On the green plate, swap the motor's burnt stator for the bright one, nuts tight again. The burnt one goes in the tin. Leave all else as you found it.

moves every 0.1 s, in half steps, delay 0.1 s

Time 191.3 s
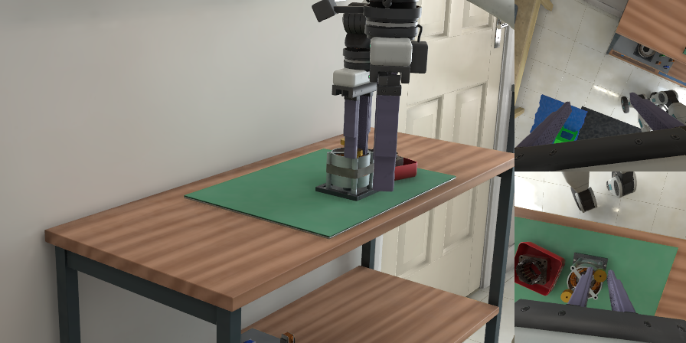C516 R550611667500600500450500414032e596521722 L542576516500600500512500599128e613513493

R500500500498394499500e499512507
R500502500498394499500
R498500499499394502500
R500500500499394502500
R500500500500394500500
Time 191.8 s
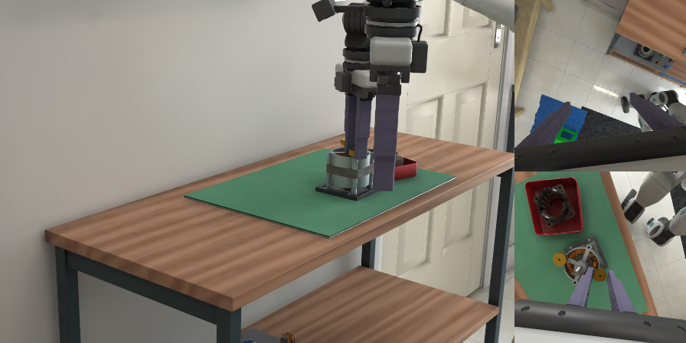C516 R550611667500600500545500411032e596525724 L542575516500600500512500599128e613513493

R500500500500394500500e497512503
R500500500500394500500
R500500500500394500500
R500502500500394500500e499508502
R500500500500394500500
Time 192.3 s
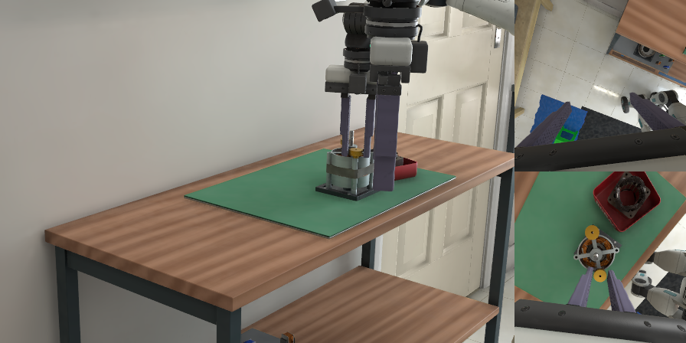C516 R550611667500600500599500490032e595530726 L542576517500600500512500599128e613513493

R500500500500394500500
R500500500500394500500
R500500500500394500500e499508502
R502500501500394500500
R500500500500394500500
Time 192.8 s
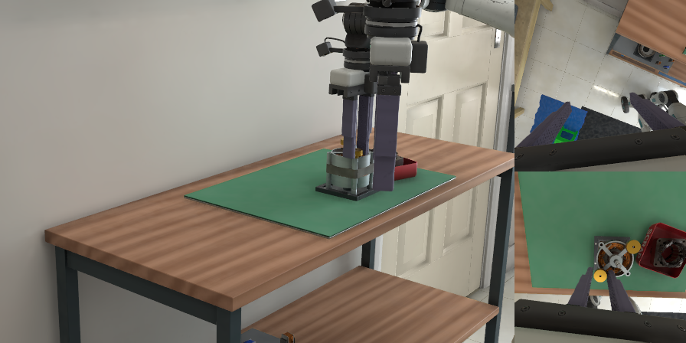C516 R550611667500600500563500578032e595532726 L542576517500600500512500599128e613513493

R500500500500394500500
R500500500500394500500e499508502
R500500500500394500500
R500500500500396500500
R500500500500416500500e498502499
